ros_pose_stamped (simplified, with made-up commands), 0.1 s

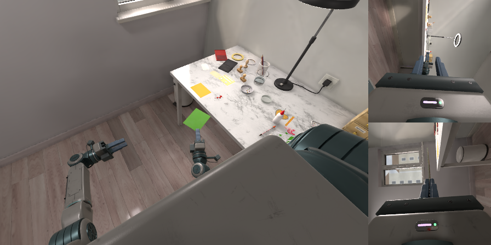R 470 -326 734, 88 -48 6, 5 -3 -100, 2. L 599 34 739, 0 -100 0, 0 0 100, 30. Camera 116 -37 1435, 51 -30 -81, -50 -86 0
right_pose: {position: {x: 0.4696, y: -0.3259, z: 0.7344}, orientation: {x: -0.350, y: 0.590, z: -0.626, w: 0.371}}
right_gripper: {position: 0.0016}
left_pose: {position: {x: 0.5985, y: 0.0343, z: 0.7386}, orientation: {x: 0.707, y: 0.000, z: 0.001, w: 0.707}}
left_gripper: {position: 0.0300}

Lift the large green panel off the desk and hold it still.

right_pose: {position: {x: 0.4851, y: -0.2715, z: 0.7345}, orientation: {x: -0.399, y: 0.531, z: -0.598, w: 0.449}}
right_gripper: {position: 0.0000}
left_pose: {position: {x: 0.5986, y: 0.0342, z: 0.7386}, orientation: {x: 0.707, y: 0.000, z: 0.001, w: 0.707}}
